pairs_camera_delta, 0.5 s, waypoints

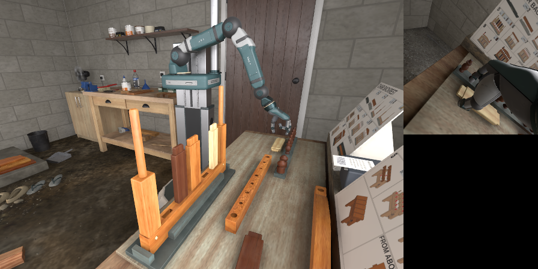R 423 -15 1054, 4 93 37, 86 16 -48, 34, tips 15 13 124, 15 81 126, 6 43 74. Base. Camera 1199, -2 -94 -34

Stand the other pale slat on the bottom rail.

position x=+0 y=+35 z=+13 grip=+1 thumb thumb_x=+0 thumb_y=+0 thumb_z=+0 index index_x=+0 index_y=+0 index_z=+0 middle middle_x=+0 middle_y=+0 middle_z=+0 | base forward=+0 left=+0 turn_left=+0.0
